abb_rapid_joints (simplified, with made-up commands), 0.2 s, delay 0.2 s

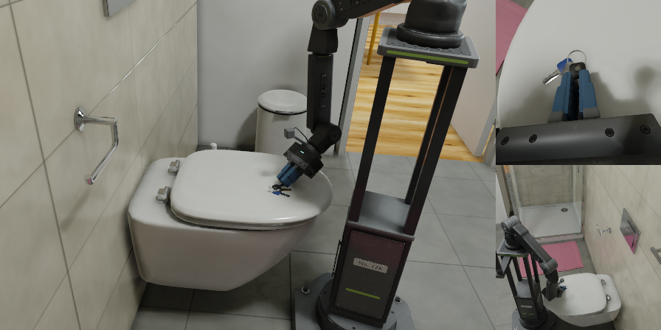R joints 35 111 77 98 53 -11, 273 -8 22, 48 63 -62, 80 -60 0, 7. Camera 69 1002 668, 26 -82 -51, -94 -33 5
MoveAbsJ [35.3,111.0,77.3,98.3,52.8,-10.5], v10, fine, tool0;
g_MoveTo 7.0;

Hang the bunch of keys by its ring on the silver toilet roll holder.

MoveAbsJ [31.1,105.4,83.8,101.8,52.6,-10.8], v150, fine, tool0;
g_MoveTo 0.0;
